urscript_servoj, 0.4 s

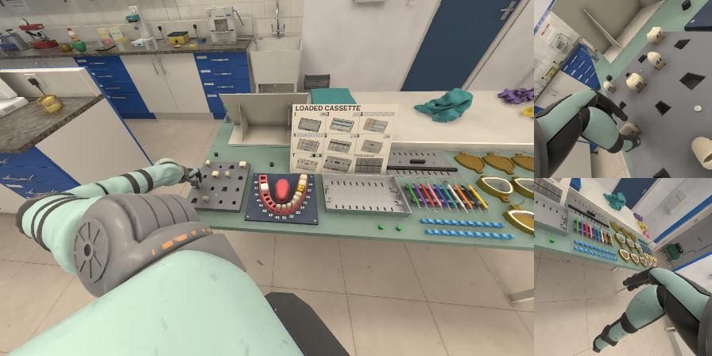R joints 35 -12 18 130 59 -164 57, 438 -224 1041, 0 0 -100, 100 0 0, 81, tips 13 -10 103, 18 89 104, 3 90 105. L joints -47 57 24 92 58 -35 44, 154 687 826, 1 1 -100, -69 -72 -1, 18, tips 13 -19 105, 13 -60 106, 6 -37 62. Torso joints 302. Base. Head 52 45. Camera 76 66 1430, 39 55 -74, 78 -62 -5
servoj([0.6158, -0.2091, 0.3125, 2.2756, 1.0325, -2.8583, 0.9895]) # right
rq_move(0) # right
set_thumb([0.013, -0.010, 0.103]) # right
set_index([0.018, 0.089, 0.104]) # right
set_middle([0.003, 0.090, 0.105]) # right
servoj([-0.8286, 0.9983, 0.4134, 1.6052, 1.0137, -0.6139, 0.7650]) # left
rq_move(199) # left
set_thumb([0.013, -0.019, 0.105]) # left
set_index([0.013, -0.060, 0.106]) # left
set_middle([0.006, -0.037, 0.062]) # left
set_torso([0.302])
set_base([0.000, 0.000, 0.0000])
set_head([0.8992, 0.7838])

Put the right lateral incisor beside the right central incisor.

servoj([-0.8255, 0.9933, 0.4097, 1.6025, 1.0069, -0.6109, 0.7631]) # left
set_thumb([0.013, -0.018, 0.105]) # left
set_base([0.000, 0.000, 0.0002])
set_head([0.8981, 0.7841])
